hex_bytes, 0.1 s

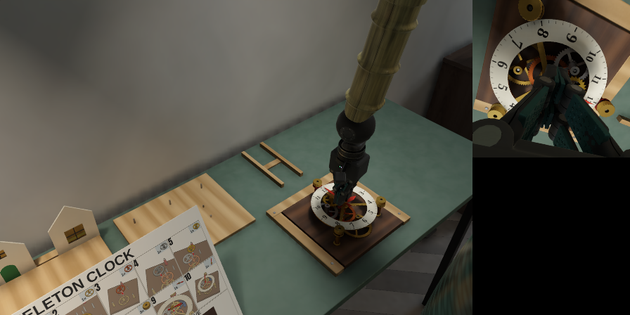R 260 806 801, 1 100 2, -70 -1 71, 0. Base. Camera 918, -2 64 77, 100 3 0

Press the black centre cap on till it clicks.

7FE8017A68077F9805D24800800800
